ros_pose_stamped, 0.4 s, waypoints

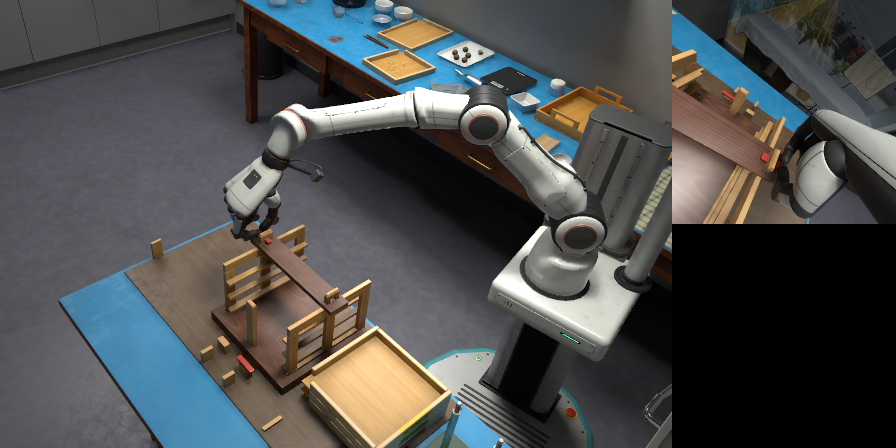R 476 -612 211, -17 -5 -98, 95 -27 -15, 0, tips 24 50 155, 26 78 158, 9 61 93, -13 58 83, -28 56 76. Base. Camera 1330 203 1255, -63 -43 -65, -61 79 7
pose: {position: {x: 0.4761, y: -0.6119, z: 0.2111}, orientation: {x: -0.793, y: -0.603, z: 0.082, w: 0.033}}
gripper: {position: 0.0000}
thumb: {thumb_x: 0.0244, thumb_y: 0.0504, thumb_z: 0.1550}
index: {index_x: 0.0263, index_y: 0.0776, index_z: 0.1576}
middle: {middle_x: 0.0092, middle_y: 0.0609, middle_z: 0.0927}
ring: {ring_x: -0.0132, ring_y: 0.0575, ring_z: 0.0831}
little: {little_x: -0.0284, little_y: 0.0557, little_z: 0.0755}
base: {forward: 0.0000, left: 0.0000, turn_left: 0.000}

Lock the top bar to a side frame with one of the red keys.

pose: {position: {x: 0.4779, y: -0.6026, z: 0.2111}, orientation: {x: -0.792, y: -0.604, z: 0.081, w: 0.034}}
gripper: {position: 0.0002}
thumb: {thumb_x: 0.0253, thumb_y: 0.0559, thumb_z: 0.1528}
index: {index_x: 0.0268, index_y: 0.0731, index_z: 0.1542}
middle: {middle_x: 0.0092, middle_y: 0.0609, middle_z: 0.0926}
ring: {ring_x: -0.0136, ring_y: 0.0580, ring_z: 0.0825}
little: {little_x: -0.0279, little_y: 0.0560, little_z: 0.0758}
base: {forward: -0.0001, left: -0.0004, turn_left: 0.000}
